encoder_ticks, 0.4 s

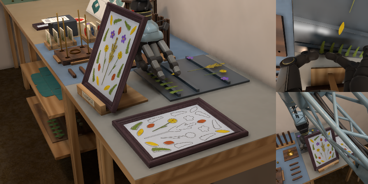R joints -31 53 -21 101 18 31 81, 710 153 31, 2 -12 -99, 21 -97 12, 18, tips 0 -22 158, 30 125 156, 0 20 160, -30 123 158. Torso joints 618. Camera 252 -1013 560, 30 85 -44, 93 -36 -4
1691,2650,1814,3194,2256,2398,2965,18,0,-22,158,30,125,156,0,20,160,-30,123,158,618

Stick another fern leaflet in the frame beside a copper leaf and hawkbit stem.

1695,2663,1819,3190,2259,2389,2963,19,0,-22,158,30,125,156,0,20,160,-30,125,157,618
